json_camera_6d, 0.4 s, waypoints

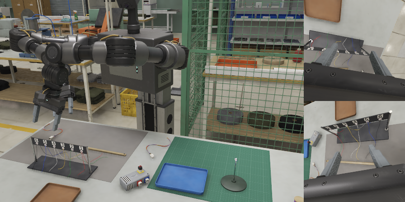R -409 54 1285, 14 95 -29, -96 20 21, 70. L -419 88 1098, -29 92 28, -92 -35 19, 80. Base. Camera 1537, -3 -92 -38
{"right": {"position": [-0.409, 0.054, 1.285], "rotation": [-0.259, -0.252, -0.933, -0.956, 0.204, 0.210], "gripper": 0.070}, "left": {"position": [-0.419, 0.088, 1.098], "rotation": [-0.273, 0.203, -0.940, -0.918, -0.347, 0.191], "gripper": 0.080}, "base": [0.000, 0.000, 0.000]}

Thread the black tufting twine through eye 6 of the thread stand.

{"right": {"position": [-0.409, 0.055, 1.285], "rotation": [-0.259, -0.252, -0.933, -0.956, 0.204, 0.210], "gripper": 0.070}, "left": {"position": [-0.398, 0.072, 1.095], "rotation": [-0.278, 0.211, -0.937, -0.925, -0.320, 0.203], "gripper": 0.080}, "base": [0.000, 0.000, 0.000]}
